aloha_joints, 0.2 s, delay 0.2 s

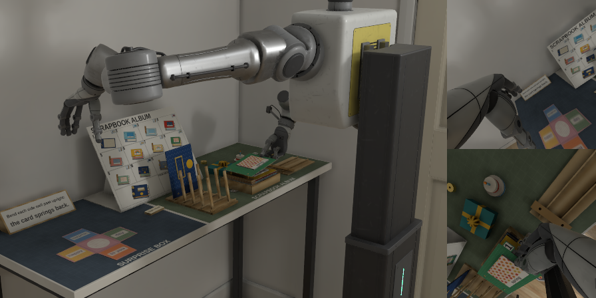R joints 11 39 -2 84 75 -90 91, 538 -379 88, 2 95 -30, 6 -30 -95, 0, tips 18 46 134, 26 57 136, 7 57 135, -11 47 60. L joints 26 87 -36 126 51 -58 57, 574 419 339, 0 0 -100, -100 0 0, 104, tips 9 10 133, 25 -112 135, 6 -113 135, -11 -113 131. Torso joints 889. Base. Camera -681 1415 766, 59 -75 -29, -79 -62 0
[0.454, 1.514, -0.633, 2.206, 0.890, -1.008, 0.994, 1.00, 0.009, 0.010, 0.133, 0.025, -0.112, 0.135, 0.006, -0.113, 0.135, -0.011, -0.113, 0.131, 0.192, 0.681, -0.043, 1.462, 1.304, -1.564, 1.595, 0.00, 0.018, 0.046, 0.134, 0.026, 0.057, 0.136, 0.007, 0.057, 0.135, -0.011, 0.047, 0.060, 0.889, 0.000, 0.000, 0.000]

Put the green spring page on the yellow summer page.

[0.454, 1.514, -0.633, 2.206, 0.890, -1.008, 0.995, 1.00, 0.009, 0.010, 0.133, 0.025, -0.112, 0.135, 0.006, -0.113, 0.135, -0.011, -0.113, 0.131, 0.193, 0.677, -0.047, 1.449, 1.299, -1.557, 1.586, 0.00, 0.021, 0.087, 0.109, 0.020, 0.033, 0.124, 0.005, 0.036, 0.122, -0.011, 0.047, 0.060, 0.889, 0.000, 0.000, 0.000]
